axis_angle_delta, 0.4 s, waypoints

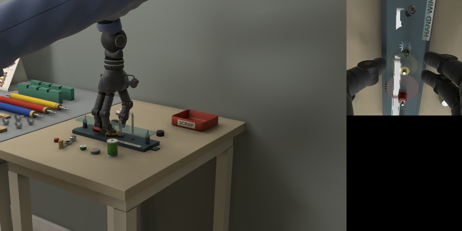R 692 -113 50, -1 0 -100, -99 -15 1, 50, tips 0 -36 177, 15 36 178, -15 36 178. Base. Camera -244 -1187 506, 72 64 -29, 67 -74 2

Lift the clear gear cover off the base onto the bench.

position: 0.0 0.0 2.0; gripper: 3.2; thumb: 0.0 1.7 -0.4; index: 0.0 -1.2 -0.2; middle: 0.0 -1.1 -0.2
base: 0.0 0.0 0.0
